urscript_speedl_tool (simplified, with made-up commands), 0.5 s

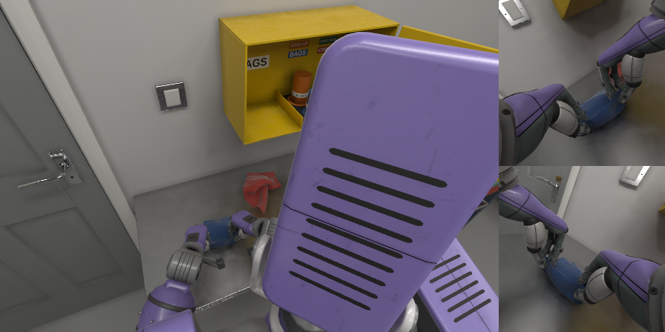R -33 779 461, -27 96 8, -59 -23 78, 4, tips 16 37 125, 21 55 126, 4 57 125, -13 48 122. L -120 778 427, 11 96 24, 15 22 -96, 0, tips 15 -36 126, 22 -53 126, 4 -51 127, -13 -46 122. Base. Camera 824, 1 70 71, 100 -2 0

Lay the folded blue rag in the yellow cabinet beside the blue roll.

right: speedl(in_tool([0.003, 0.067, -0.100, -0.15, 0.01, -0.07]), a=5)
right: rq_move(255)
right: set_thumb([0.009, 0.058, -0.029])
right: set_index([-0.002, -0.034, -0.015])
right: set_middle([0.000, -0.018, -0.008])
right: set_ring([0.000, 0.003, -0.002])
left: speedl(in_tool([0.004, -0.064, -0.101, 0.22, -0.12, -0.05]), a=5)
left: rq_move(255)
left: set_thumb([0.012, -0.072, -0.047])
left: set_index([-0.005, 0.041, -0.022])
left: set_middle([0.003, 0.019, -0.013])
left: set_ring([0.000, 0.000, 0.000])
set_base([0.000, 0.000, 0.000])
